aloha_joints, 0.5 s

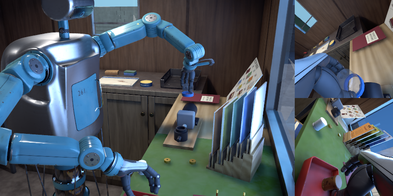R joints 33 75 -49 112 -108 26 150, 473 -317 60, 37 -6 -93, 55 82 16, 50, tips 15 15 124, 21 79 125, 4 79 125. L joints 122 37 -135 85 100 -99 157, 482 379 180, 0 0 -100, 51 -86 0, 46, tips 15 -16 124, 21 -79 126, 3 -77 125. Torso joints 337. Base. Camera 692 -979 602, -28 90 -33, 96 29 -2
[2.133, 0.643, -2.360, 1.487, 1.752, -1.733, 2.743, 0.48, 0.015, -0.016, 0.124, 0.021, -0.079, 0.126, 0.003, -0.077, 0.125, 0.575, 1.310, -0.857, 1.953, -1.883, 0.456, 2.622, 0.52, 0.015, 0.015, 0.124, 0.021, 0.079, 0.125, 0.004, 0.079, 0.125, 0.337, 0.000, 0.000, 0.000]

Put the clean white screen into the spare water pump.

[2.134, 0.643, -2.360, 1.487, 1.752, -1.733, 2.743, 0.33, 0.016, -0.045, 0.117, 0.021, -0.059, 0.122, 0.004, -0.069, 0.124, 0.653, 1.275, -0.837, 2.145, -1.814, 0.653, 2.570, 0.52, 0.015, 0.015, 0.124, 0.021, 0.079, 0.125, 0.004, 0.079, 0.125, 0.337, 0.000, 0.000, 0.000]
